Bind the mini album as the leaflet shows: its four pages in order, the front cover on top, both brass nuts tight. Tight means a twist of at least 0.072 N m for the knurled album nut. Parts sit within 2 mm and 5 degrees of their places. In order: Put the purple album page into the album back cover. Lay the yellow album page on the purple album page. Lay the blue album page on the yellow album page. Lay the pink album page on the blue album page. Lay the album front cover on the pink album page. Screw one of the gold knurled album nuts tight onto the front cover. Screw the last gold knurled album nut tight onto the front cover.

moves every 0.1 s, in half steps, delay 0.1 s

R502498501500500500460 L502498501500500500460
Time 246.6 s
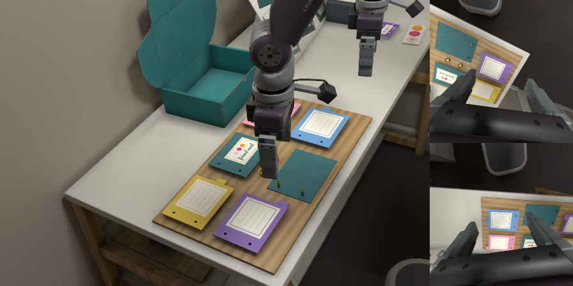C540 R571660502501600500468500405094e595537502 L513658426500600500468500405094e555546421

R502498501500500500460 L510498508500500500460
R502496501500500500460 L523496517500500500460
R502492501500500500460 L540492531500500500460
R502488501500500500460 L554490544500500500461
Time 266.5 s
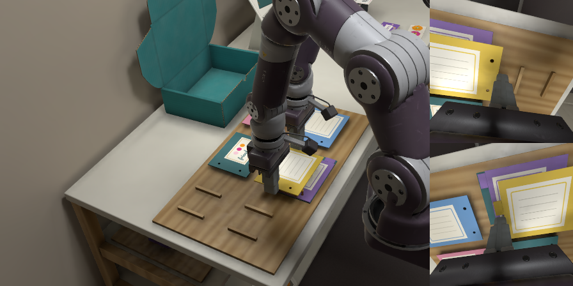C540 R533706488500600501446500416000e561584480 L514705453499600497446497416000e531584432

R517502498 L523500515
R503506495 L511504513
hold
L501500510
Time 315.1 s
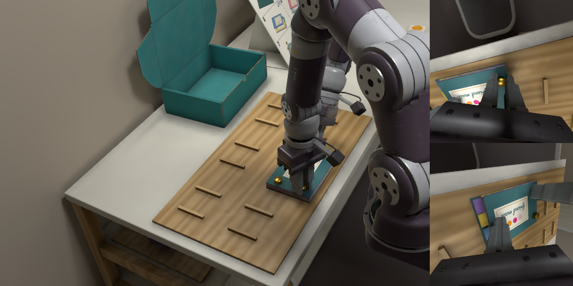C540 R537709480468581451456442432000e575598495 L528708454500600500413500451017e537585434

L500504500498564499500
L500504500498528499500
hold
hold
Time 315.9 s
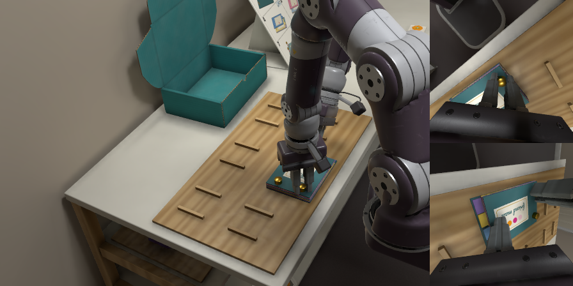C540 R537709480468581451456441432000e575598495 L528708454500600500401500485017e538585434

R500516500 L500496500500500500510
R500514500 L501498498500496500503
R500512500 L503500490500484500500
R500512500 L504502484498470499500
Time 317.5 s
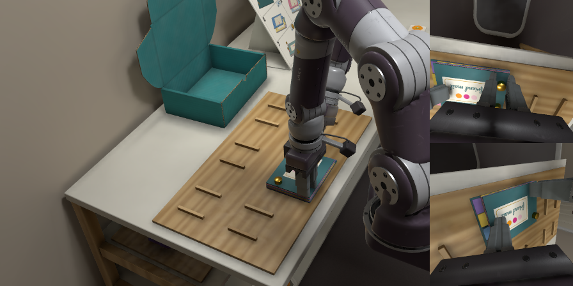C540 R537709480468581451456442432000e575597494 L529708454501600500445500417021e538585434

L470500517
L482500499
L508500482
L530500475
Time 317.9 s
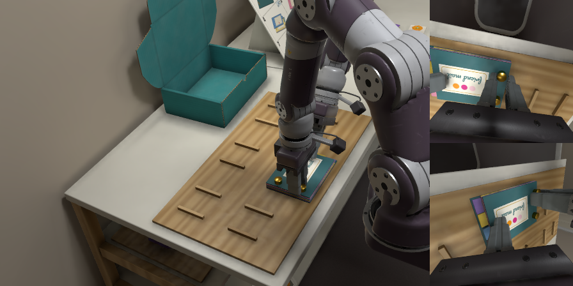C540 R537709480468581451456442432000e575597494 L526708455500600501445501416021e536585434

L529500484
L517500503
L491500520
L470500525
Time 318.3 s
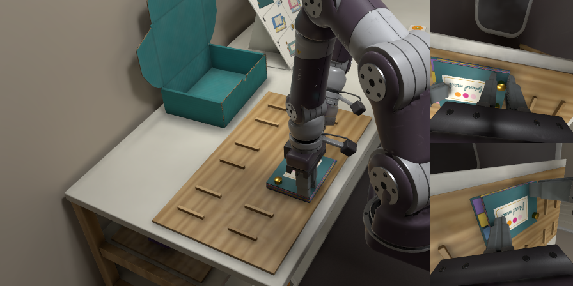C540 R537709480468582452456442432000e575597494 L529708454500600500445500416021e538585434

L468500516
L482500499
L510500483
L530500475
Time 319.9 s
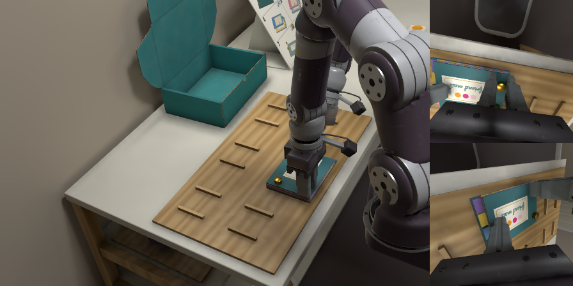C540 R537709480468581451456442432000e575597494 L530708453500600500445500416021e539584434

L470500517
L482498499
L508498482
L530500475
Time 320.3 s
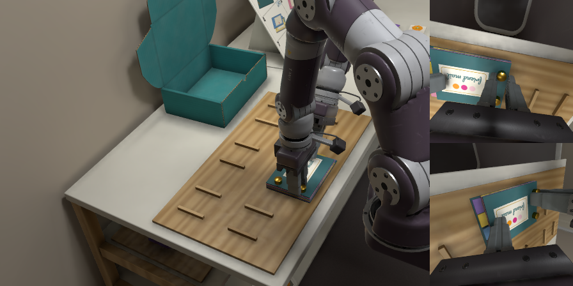C540 R537709480468581451456442432000e575597494 L526708455500600501445501416021e536585434

L532500484
L517500503
L489500519
L469500526
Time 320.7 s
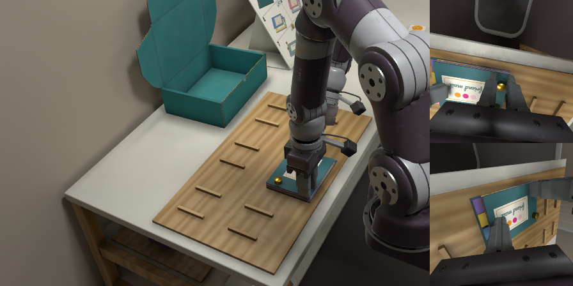C540 R537709480468582452456442432000e575597494 L529708454500600500445500416021e538585434

L470500517
L482500499
L508500482
L530498475
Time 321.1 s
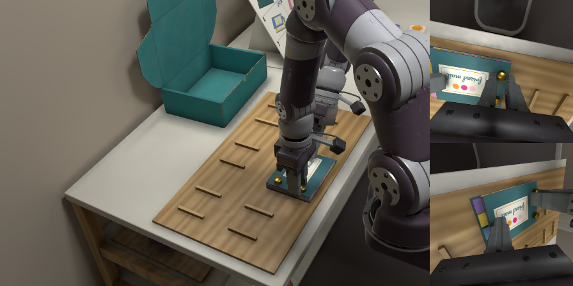C540 R537709480468581451456442432000e575597494 L525708455500600501445501416021e536585434

L532500484
L515500502
L489500519
L469500526500498500500
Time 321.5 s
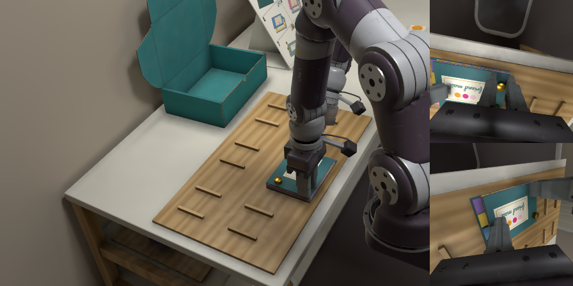C540 R537709480468582452456442432000e575597494 L529708453500600500445500416021e538585434

L470500520500484500500
L483498506502470501500
L500498496502464501500
L515500490502464501500
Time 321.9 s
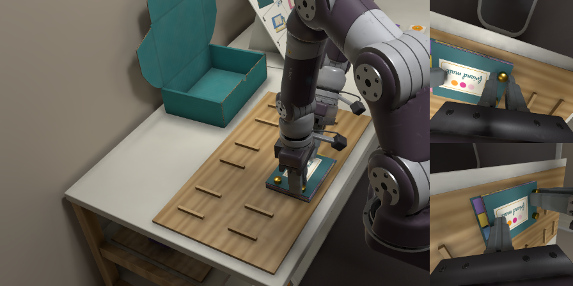C540 R536709481468581452455442432000e575597494 L526708455500600500461500408020e536585434

L514500492500476500500
hold
hold
L499500502
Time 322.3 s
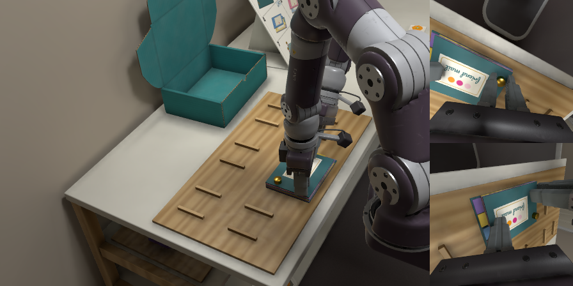C540 R536709481468581452455442432000e575597494 L528708454500600500471500404020e537585434

hold
hold
hold
L499500502
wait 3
L500500500500500500480
hold
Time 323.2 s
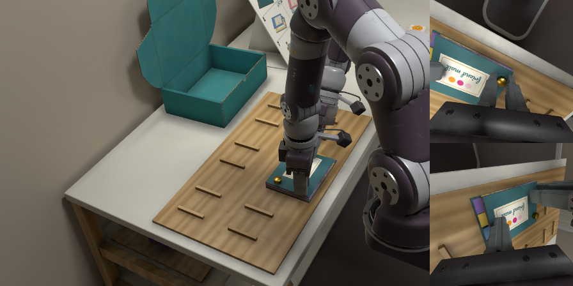C540 R536709481468581452456442432000e575597494 L528708454500600500471500404020e537585434

hold
L499500502
L499500502500524500500
L499500502500568500500
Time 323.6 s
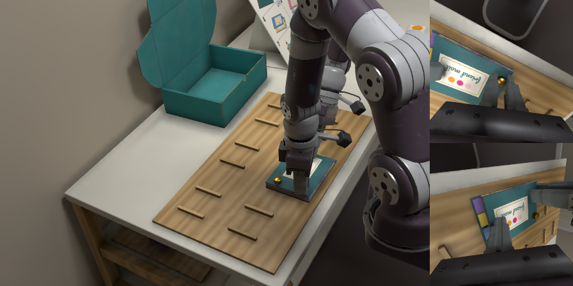C540 R536709481468581452456442432000e575597494 L528708454500600500465500406017e537585434

L499500502500602500500
L499500502500612500500
R500500500500500500500 L500500500500464500500
hold
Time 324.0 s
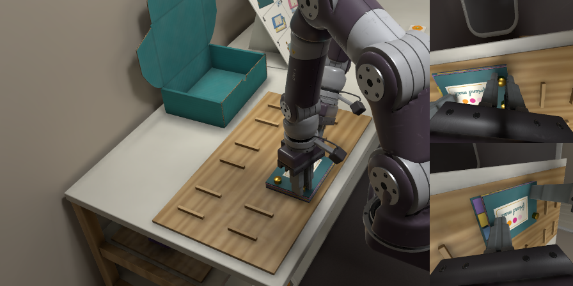C540 R536709481468581452456442432000e575597494 L527708454500600500420500439017e537585434

hold
L500500500
hold
L500500500500514500500
L500500500500544500500
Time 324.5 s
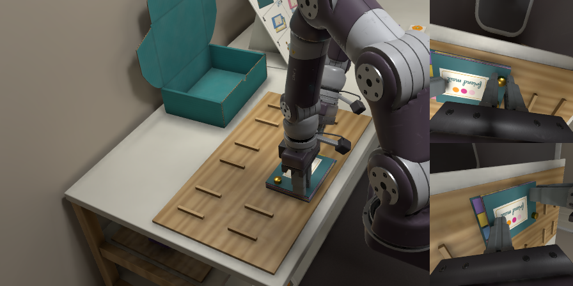C540 R536709481468581451456442432000e575597494 L528708454500600500448500415017e537585434

L500500500500556500500
L500500500500536500500
hold
hold
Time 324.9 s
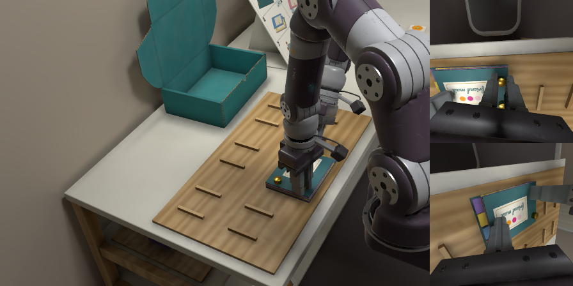C540 R536709481468581451456442432000e575597494 L527708454500600500426500433017e537585434

L500500500500500500514
hold
hold
hold
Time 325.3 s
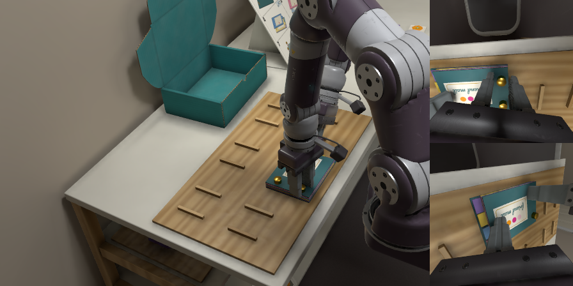C540 R536709481468581451456442432000e575597494 L527708454500600500426500433031e537585434

R500500500 L501496498
R500486500 L501484498
R500468500502500501540 L500466500500500500540
R505442503500500500540 L498442495500500500540
R513424510500500500540 L493424484500500500540
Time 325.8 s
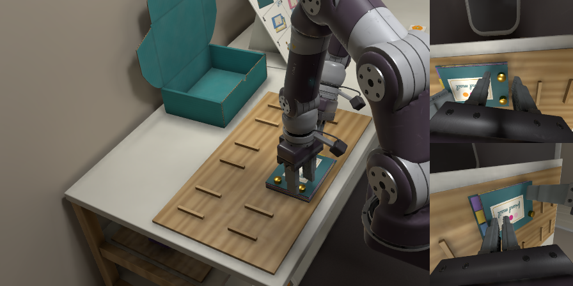C540 R536703481468581452455442432039e578592493 L527701454500600500426500433071e539580430

R520418525500500500540 L484418471500500500523
R527422538500498500540 L475422459
R529440542499498497515 L472440455
R528460541e520470513 L473460458e506484469
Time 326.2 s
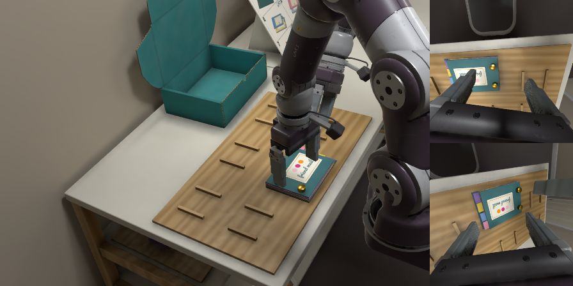C540 R541688487467581452456442432094e585583491 L523687448500600500426501433094e542572419

R518480526e507484513 L483480472e503492474
R509494509500500500500e501494507 Le501498489
Re500502500 L500500496
hold
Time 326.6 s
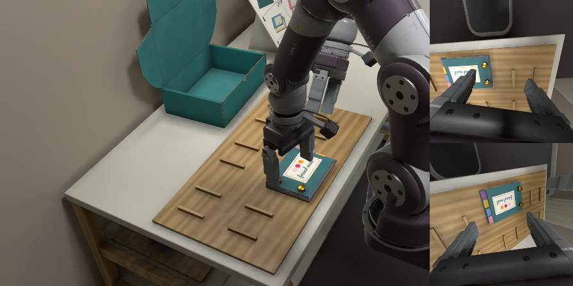C540 R544685492468581452455442432094e588579493 L520683444500600500426500433094e543569413

hold
R500498500
hold
R498498499 L500498496
hold
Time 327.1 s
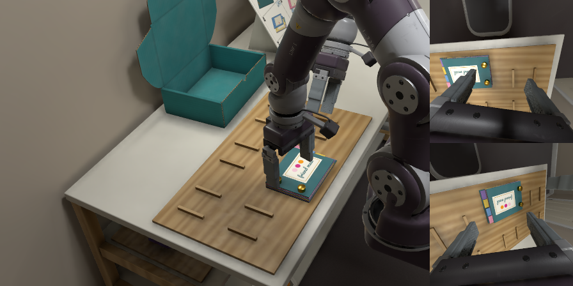C540 R544685492468581452455442432094e588579493 L520683444500600499426500433094e543569413

R500498500
hold
hold
hold
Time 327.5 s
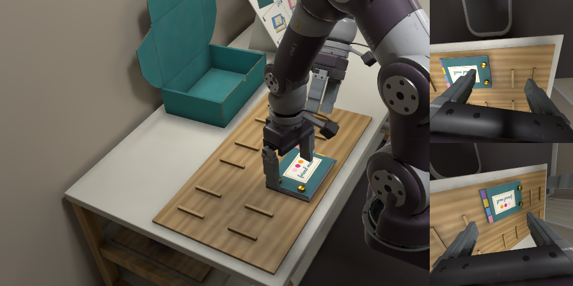C540 R543685492468581452455442432094e588579493 L520683443500600500426500433094e543568412

hold
hold
hold
hold
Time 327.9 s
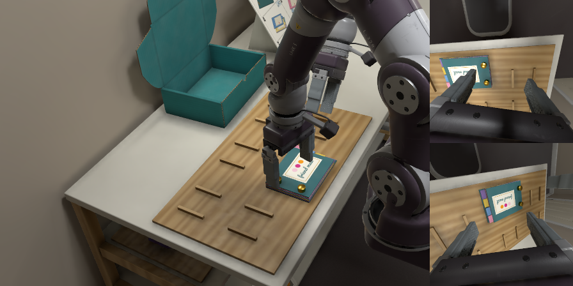C540 R543685492468581452455442432094e588579493 L520683443500600499426500433094e543568412

hold
hold
hold
hold
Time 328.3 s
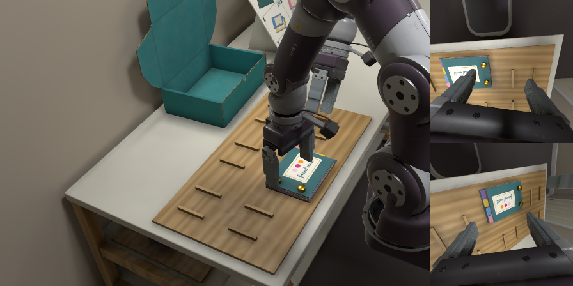C540 R543685492468581452455442432094e588579493 L520683443500600499426500433094e543568412

done
